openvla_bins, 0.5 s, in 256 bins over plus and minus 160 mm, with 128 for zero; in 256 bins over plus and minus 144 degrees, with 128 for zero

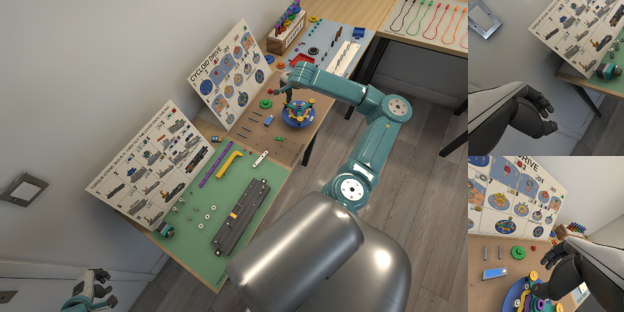R 213 -248 971, 13 48 87, -14 -86 49, 40, tips 15 19 125, 24 75 126, 7 74 126. L -392 392 732, 13 47 87, 63 64 -45, 16, tips 15 -31 125, 24 -63 126, 7 -63 126. Base. Camera 916, -13 -47 -87

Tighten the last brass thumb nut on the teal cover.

125 131 111 124 114 101 106 128 128 128 128 128 128 128 128 128 128 128 128 128 128 128 43 128 128 128 128 128 128 128 128 128 128 128 128
